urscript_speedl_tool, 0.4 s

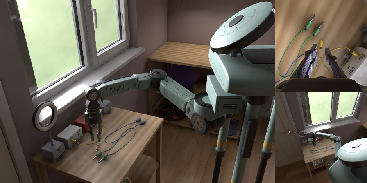R -248 832 1070, 0 99 -14, -100 0 -1, 24. Base. Camera 1664, -2 47 88, 100 3 0

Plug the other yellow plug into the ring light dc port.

speedl(in_tool([-0.009, -0.006, 0.085, -0.03, 0.00, 0.21]), a=5)
rq_move(204)
set_base([0.000, 0.000, 0.000])
